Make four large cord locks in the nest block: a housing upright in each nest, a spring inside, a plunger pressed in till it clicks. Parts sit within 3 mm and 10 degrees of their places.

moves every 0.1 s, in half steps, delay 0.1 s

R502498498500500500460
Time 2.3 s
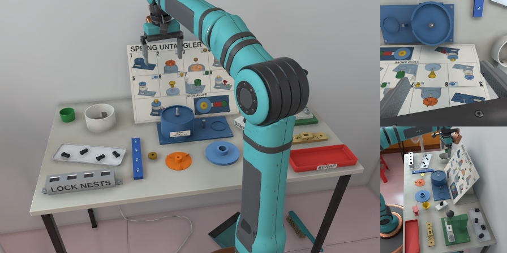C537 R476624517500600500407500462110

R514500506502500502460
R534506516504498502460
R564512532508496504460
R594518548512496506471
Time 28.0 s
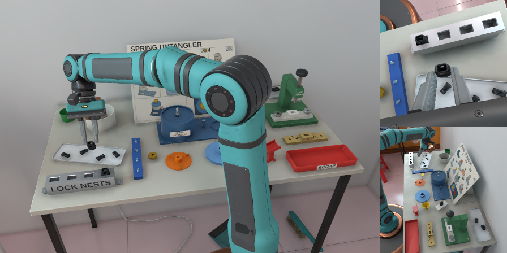C537 R419665452510586450401502483024

R394522392464500496500
R414520414472500498500
R436516434478500500500
R460510458
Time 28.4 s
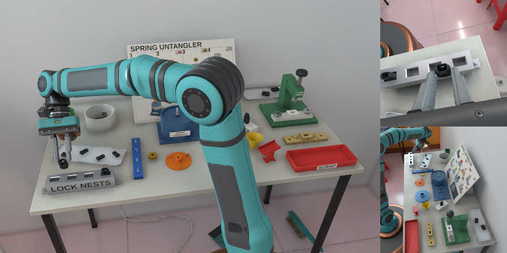C537 R402669435512575435402501482024

hold
hold
hold
hold
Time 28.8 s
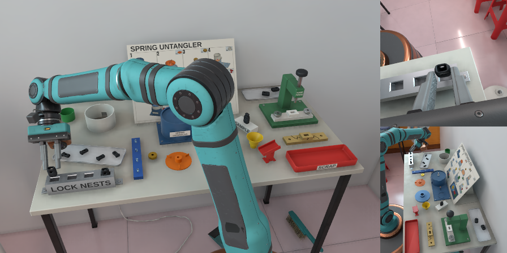C537 R397670430512571431402500483024

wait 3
R504498500
hold
hold
R504504500500500502500
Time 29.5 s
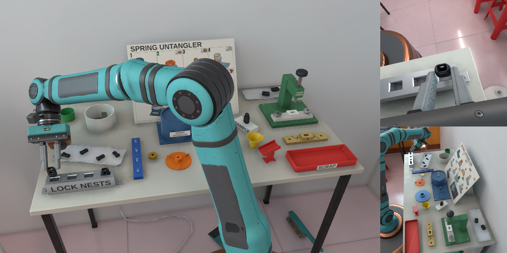C537 R397671430512571431402500483024

R504510500500500504500
R504516500
R504516498
R502516498
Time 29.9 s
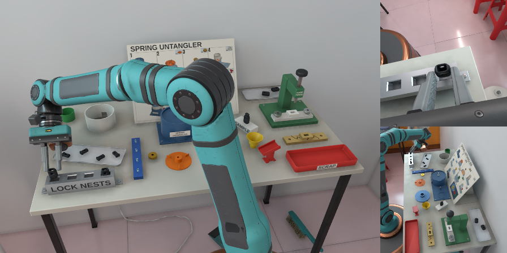C537 R397672430511571431402499483024

R502516498
R502514500
R502512500
R502510500
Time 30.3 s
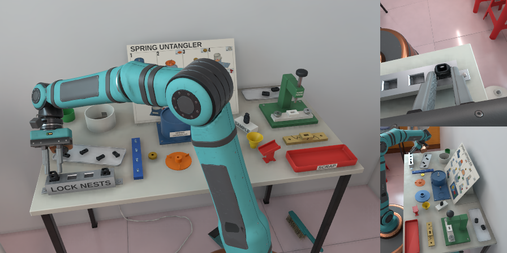C537 R397675430511571431402498483024

R502508498
hold
hold
hold
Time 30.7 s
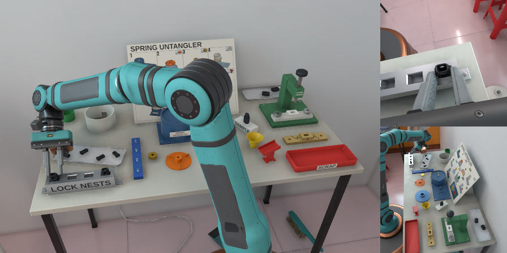C537 R397677430511571431402498483024

R504498500
hold
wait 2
R502498500500500500510
hold
